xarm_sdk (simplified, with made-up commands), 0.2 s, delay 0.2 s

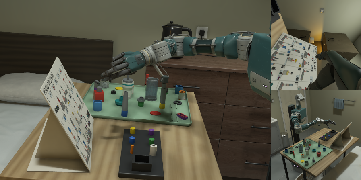R 646 -76 243, 84 -20 -50, 37 89 28, 96, tips 15 -12 123, 23 106 124, 6 106 125, -10 40 66, -21 39 60. Base. Camera 880 1192 615, -24 -92 -31, -97 23 7
arm.set_servo_cartesian([646.2, -76.0, 243.4, 151.0, 55.2, 132.6])
arm.set_gripper_position(850)
arm.move_thumb(15.1, -12.3, 123.0)
arm.move_index(23.3, 105.6, 124.3)
arm.move_middle(6.1, 106.3, 125.3)
arm.move_ring(-9.7, 40.4, 66.3)
arm.move_little(-21.1, 39.0, 59.9)
base.move(0.0, 0.0, 0.0)

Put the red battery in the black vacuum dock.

arm.set_servo_cartesian([607.9, -134.6, 171.5, 165.8, 21.7, 119.4])
arm.move_thumb(14.9, -12.0, 123.1)
arm.move_index(23.1, 105.6, 124.3)
arm.move_middle(5.9, 106.3, 125.3)
arm.move_ring(-9.8, 40.6, 66.2)
arm.move_little(-20.6, 38.9, 60.0)
